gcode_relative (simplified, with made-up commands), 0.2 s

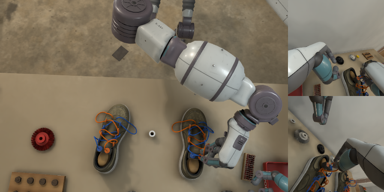R 911 180 173, 16 -52 -84, 97 -8 24, 0, tips 20 48 153, 25 68 155, 9 56 79. L 983 323 185, -19 -77 -61, -98 14 14, 3, tips 24 -42 134, 26 -76 136, 8 -54 93. Base. Camera 980 5 1023, -27 -6 -96, -16 99 -1

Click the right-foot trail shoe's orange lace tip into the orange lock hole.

T1 G91 G1 X-0.4 Y1.8 Z-4.3 A-1.4 B-1.3 C0.0 S0.2
T2 G91 G1 X0.0 Y0.0 Z0.0 A0.0 B0.0 C0.0 S3.4
